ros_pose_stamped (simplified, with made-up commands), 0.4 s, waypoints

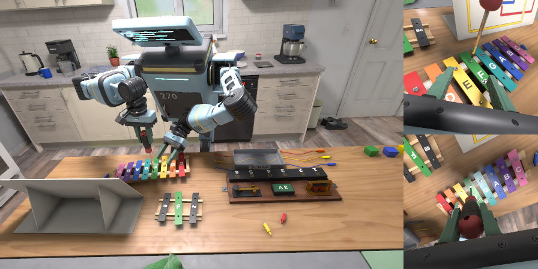R 493 2 214, -2 1 -100, 2 -100 -1, 32. L 432 29 72, 76 -36 -54, -42 -91 0, 60. Base. Camera 1067 397 637, -81 -23 -53, -25 97 -5
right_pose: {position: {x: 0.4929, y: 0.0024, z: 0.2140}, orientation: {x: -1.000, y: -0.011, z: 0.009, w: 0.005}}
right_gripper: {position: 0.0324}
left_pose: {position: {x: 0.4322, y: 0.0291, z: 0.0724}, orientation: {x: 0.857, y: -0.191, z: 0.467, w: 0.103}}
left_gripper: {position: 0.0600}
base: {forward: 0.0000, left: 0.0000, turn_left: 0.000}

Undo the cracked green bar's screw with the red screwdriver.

right_pose: {position: {x: 0.4929, y: 0.0024, z: 0.2121}, orientation: {x: -1.000, y: 0.028, z: 0.008, w: 0.006}}
right_gripper: {position: 0.0004}
left_pose: {position: {x: 0.4319, y: 0.0291, z: 0.0722}, orientation: {x: 0.857, y: -0.191, z: 0.467, w: 0.103}}
